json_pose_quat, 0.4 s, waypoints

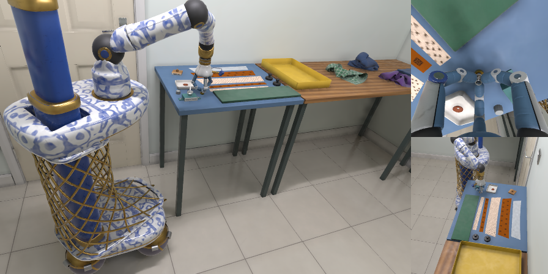R 533 -95 817, 0 -1 -100, -99 13 0, 9, tips 0 -14 132, 10 6 133, -11 6 132. Base. Camera -520 -862 1404, 69 47 -56, 61 -79 10
{"arm": {"position": [0.533, -0.095, 0.817], "rotation": [0.002, 0.659, -0.752, 0.003], "gripper": 0.009, "thumb": [0.000, -0.014, 0.132], "index": [0.010, 0.006, 0.133], "middle": [-0.011, 0.006, 0.132]}, "base": [0.000, 0.000, 0.000]}

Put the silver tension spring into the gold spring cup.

{"arm": {"position": [0.534, -0.095, 0.809], "gripper": 0.000, "thumb": [0.000, -0.013, 0.132], "index": [0.008, 0.005, 0.131], "middle": [-0.009, 0.005, 0.131]}}
